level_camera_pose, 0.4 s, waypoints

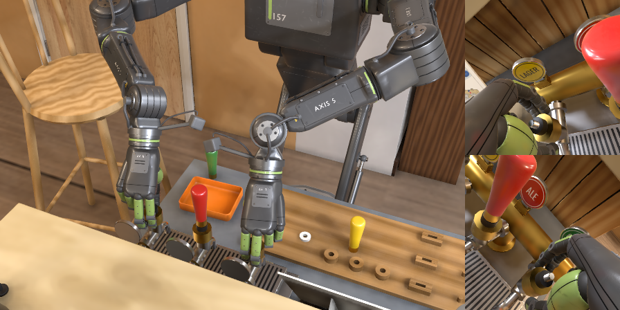R -177 834 804, 0 100 1, -13 1 -99, 40, tips 16 19 124, 24 74 126, 6 74 125, -10 42 58, -22 41 53. L 24 833 713, 0 100 1, 14 -1 99, 40, tips 14 -19 124, 24 -74 125, 6 -74 125, -10 -42 59, -22 -41 54. Base. Camera 985, -1 65 76, 100 2 0
R456708451500600501487501401040t500500500i500500500m500500500r500500500l500500500 L506708428500600501514499599040t500500500i500500500m500500500r500500500l500500500 B500500500

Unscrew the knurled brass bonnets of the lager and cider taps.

R456708451500600500432500427040r500499504l501499503 L506708428500600501567499574040t501500500r500501505l501501504
